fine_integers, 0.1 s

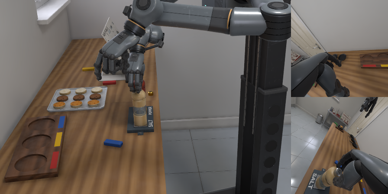R 458 17 1031, 1 -1 -100, 54 84 -1, 29, tips 17 24 123, 26 70 125, 6 69 124, -13 41 61. L 600 337 1222, 7 -19 -98, -91 -42 1, 46, tips 17 -4 124, 27 -88 125, 6 -44 75, -13 -40 66. Base. Camera 751 1391 1610, -21 -89 -41, -97 25 -6
45846,1736,103085,8828,30026,-141,2874,1686,2409,12327,2563,7013,12475,560,6853,12448,-1333,4137,6090,60018,33708,122167,25336,-16213,2519,4584,1675,-351,12355,2732,-8803,12495,560,-4367,7476,-1312,-4036,6644,0,0,0

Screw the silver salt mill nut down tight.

46041,1679,103170,2534,31267,-90,2796,1689,2432,12335,2562,6904,12468,560,6852,12385,-1333,4037,6590,60033,33725,122139,25331,-16210,2510,4564,1667,-322,12360,2734,-8768,12489,560,-4368,7488,-1316,-4036,6654,-8,-1,1
